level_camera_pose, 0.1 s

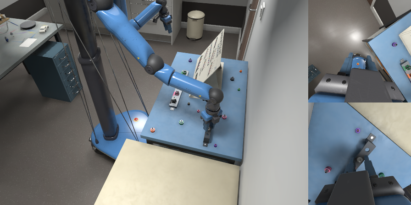R 245 954 757, 0 100 0, -89 0 -45, 30. L 71 838 1596, 22 97 11, 44 0 -90, 40. Base. Camera 1067, -3 71 71, 100 4 0
R561738439500600500411500455030 L518710649522597511544500410040 B500500500

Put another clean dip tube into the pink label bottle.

R561738439500600500411500455000
